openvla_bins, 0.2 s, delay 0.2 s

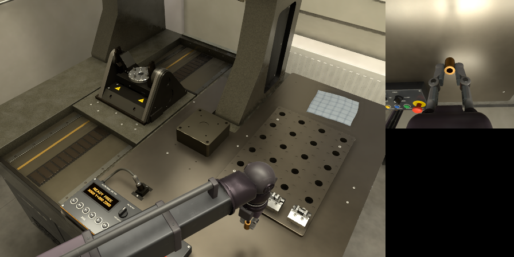R 150 253 874, -1 72 69, 80 42 -43, 17. Camera 1737, 0 -73 -69

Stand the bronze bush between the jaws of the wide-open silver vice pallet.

161 121 136 128 128 128 0
